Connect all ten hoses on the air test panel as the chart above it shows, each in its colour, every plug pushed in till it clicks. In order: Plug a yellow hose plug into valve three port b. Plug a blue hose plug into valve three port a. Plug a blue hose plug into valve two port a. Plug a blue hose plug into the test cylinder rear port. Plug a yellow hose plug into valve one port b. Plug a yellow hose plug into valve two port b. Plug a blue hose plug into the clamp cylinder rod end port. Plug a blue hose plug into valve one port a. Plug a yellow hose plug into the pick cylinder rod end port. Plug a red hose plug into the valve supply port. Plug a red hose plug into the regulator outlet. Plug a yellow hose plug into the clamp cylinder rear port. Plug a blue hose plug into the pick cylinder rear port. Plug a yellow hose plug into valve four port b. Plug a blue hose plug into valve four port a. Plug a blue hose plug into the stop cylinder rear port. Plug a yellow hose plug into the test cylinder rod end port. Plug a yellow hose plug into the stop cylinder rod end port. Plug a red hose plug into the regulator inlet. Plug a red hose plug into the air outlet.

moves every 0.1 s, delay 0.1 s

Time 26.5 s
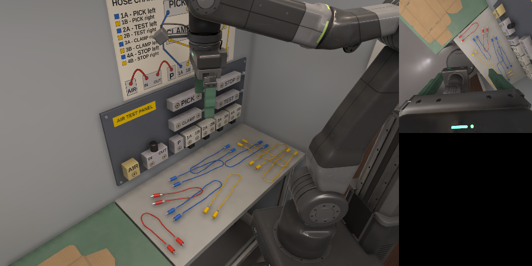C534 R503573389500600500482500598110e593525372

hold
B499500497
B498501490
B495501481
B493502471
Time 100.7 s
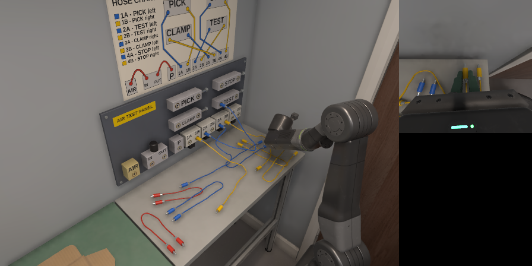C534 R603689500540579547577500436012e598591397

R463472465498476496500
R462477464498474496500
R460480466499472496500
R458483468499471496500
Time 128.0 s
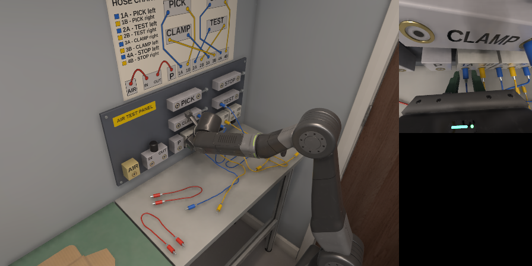C534 R492670479472577557569474568028e574594389

R513488488500496501500
R519482480500490501500
R522482474499483502500
R521488470497478502500
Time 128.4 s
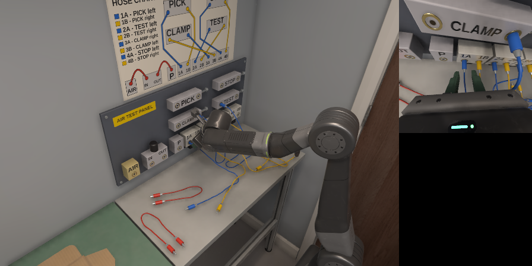C534 R499665472466577554562475575028e582591384

R518495470497476501500
R515500471497476501500
R512503473497476501500
R511505473496476501500
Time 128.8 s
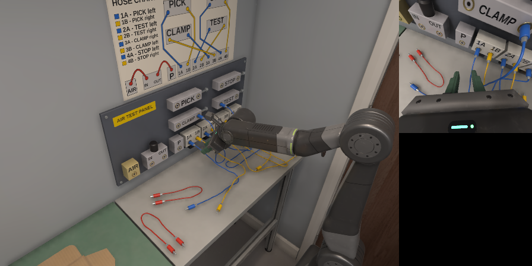C534 R506663459447578535532480593028e597587377

R510506472496474500500
R510508470496471500500
R510510468495468500500
R510512466495467499500
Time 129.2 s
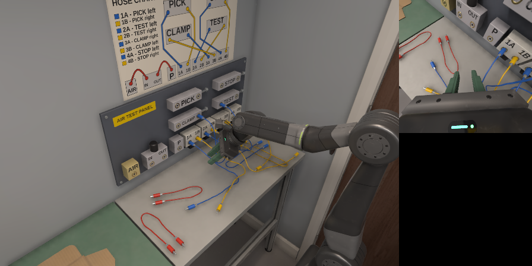C534 R510666446438578507492485599028e601586375

R510514465495466498500
R510515464495465498500
R511517464495465497500
R512520463495466496500
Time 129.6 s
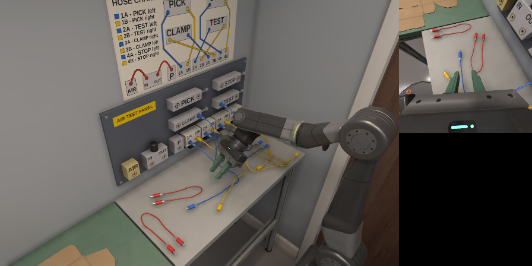C534 R514672431445578471444492583028e598587379

R511524466496469496500
R509527472497474497500
R506526481498481498500
R503520491499489498500
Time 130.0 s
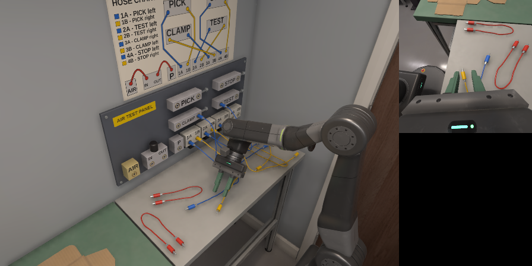C534 R518683418466578448415498552028e590589385

R502512498
R501505500
R501501500500500500500
hold
